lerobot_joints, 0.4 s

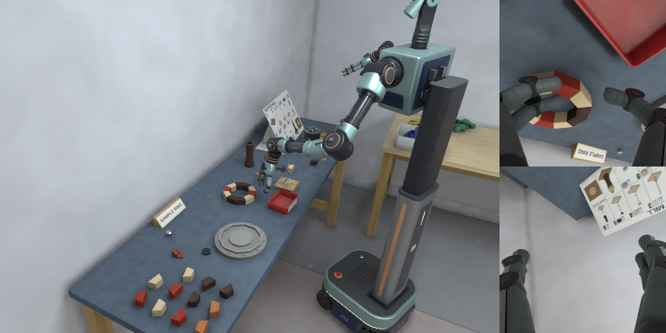R joints 18 26 136 26 -103 -59, 531 -277 455, 72 5 -70, 11 98 18, 126, tips 0 -75 146, 12 74 147, -12 74 147. L joints -11 43 85 30 -69 -29, 375 549 70, 9 23 -97, -87 50 3, 44, tips 0 31 129, 12 -30 131, -12 -30 131. Torso joints 945. Base. Camera -682 1530 1028, 66 -56 -50, -64 -77 2
{"right_j1.pos": 17.9, "right_j2.pos": 25.8, "right_j3.pos": 135.6, "right_j4.pos": 25.9, "right_j5.pos": -103.0, "right_j6.pos": -59.1, "right_grip.pos": 100, "right_thumb_x.pos": 0.0, "right_thumb_y.pos": -74.9, "right_thumb_z.pos": 145.6, "right_index_x.pos": 11.5, "right_index_y.pos": 73.7, "right_index_z.pos": 146.7, "right_middle_x.pos": -11.5, "right_middle_y.pos": 73.6, "right_middle_z.pos": 146.7, "left_j1.pos": -11.4, "left_j2.pos": 43.2, "left_j3.pos": 85.4, "left_j4.pos": 30.1, "left_j5.pos": -69.4, "left_j6.pos": -29.1, "left_grip.pos": 35, "left_thumb_x.pos": 0.0, "left_thumb_y.pos": 31.2, "left_thumb_z.pos": 129.4, "left_index_x.pos": 11.5, "left_index_y.pos": -30.3, "left_index_z.pos": 130.7, "left_middle_x.pos": -11.5, "left_middle_y.pos": -30.1, "left_middle_z.pos": 130.6, "t1.pos": 945.0, "forward.pos": 0.0, "left.pos": 0.0, "turn_left.pos": 0.0}

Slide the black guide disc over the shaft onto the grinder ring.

{"right_j1.pos": 18.7, "right_j2.pos": 22.7, "right_j3.pos": 135.1, "right_j4.pos": 23.3, "right_j5.pos": -104.3, "right_j6.pos": -61.4, "right_grip.pos": 100, "right_thumb_x.pos": 0.0, "right_thumb_y.pos": -74.9, "right_thumb_z.pos": 145.6, "right_index_x.pos": 11.5, "right_index_y.pos": 73.6, "right_index_z.pos": 146.8, "right_middle_x.pos": -11.5, "right_middle_y.pos": 73.6, "right_middle_z.pos": 146.7, "left_j1.pos": -10.5, "left_j2.pos": 42.8, "left_j3.pos": 83.8, "left_j4.pos": 30.2, "left_j5.pos": -69.2, "left_j6.pos": -30.2, "left_grip.pos": 35, "left_thumb_x.pos": 0.0, "left_thumb_y.pos": 31.1, "left_thumb_z.pos": 129.1, "left_index_x.pos": 11.5, "left_index_y.pos": -30.4, "left_index_z.pos": 130.0, "left_middle_x.pos": -11.5, "left_middle_y.pos": -30.5, "left_middle_z.pos": 130.2, "t1.pos": 945.0, "forward.pos": 10.4, "left.pos": 15.8, "turn_left.pos": 1.7}
